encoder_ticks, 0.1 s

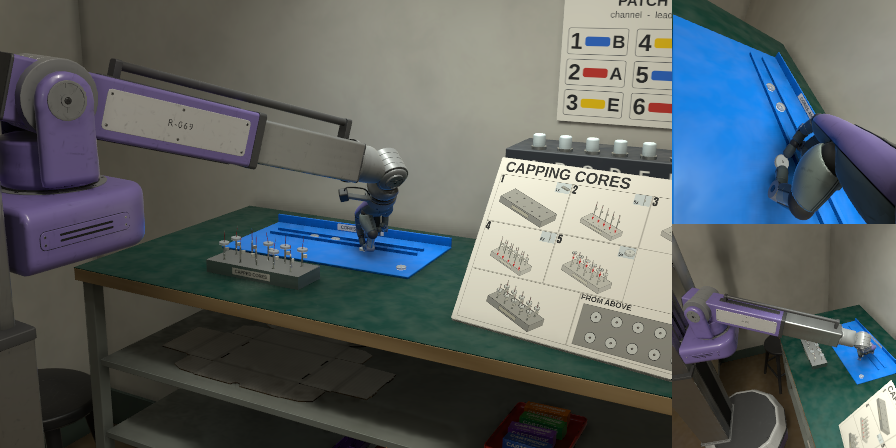R joints 15 74 220 38 -61 -78, 764 -84 810, 0 0 -100, 67 74 0, 0, tips 18 33 104, 19 61 104, 7 31 73, -8 28 66, -17 31 57. Torso joints 703. Base. Camera -695 -1067 1341, 78 57 -26, 59 -81 0
2221,2891,220,2477,1351,1162,0,18,33,104,19,61,104,7,31,73,-8,28,66,-17,31,57,703,0,0,2048

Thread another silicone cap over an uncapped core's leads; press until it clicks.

2221,2900,209,2478,1324,1136,0,18,37,102,19,57,102,7,32,71,-8,28,64,-16,31,58,703,0,0,2048
